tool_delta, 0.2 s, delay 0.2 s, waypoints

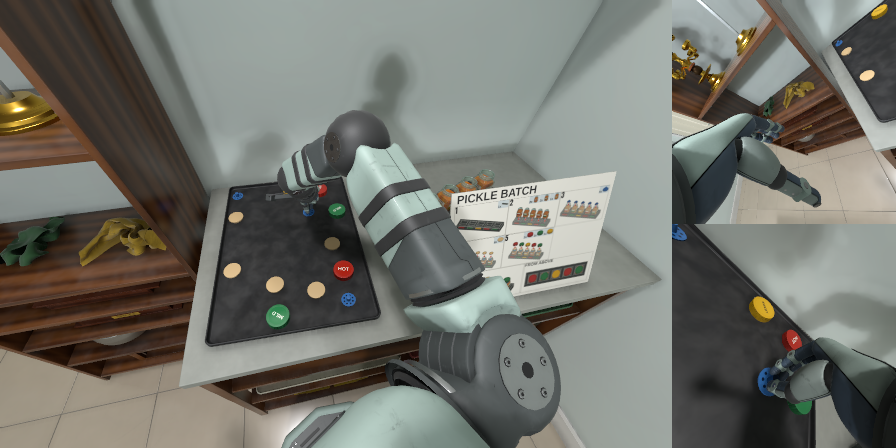R -87 581 577, 0 100 -1, 11 1 99, 5, tips 12 29 105, 20 47 106, 5 48 105, -8 34 52. L -382 318 33, 0 100 0, 62 0 -78, 81, tips 13 10 103, 18 -89 104, 3 -89 105, -11 -90 102. Base. Head -39 49. Camera 639, 0 75 66, 100 0 0

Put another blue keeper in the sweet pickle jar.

R406519472500500528495t501505499i499496498m500499499r500500500 L500500500500500500500 B500500500 E500500
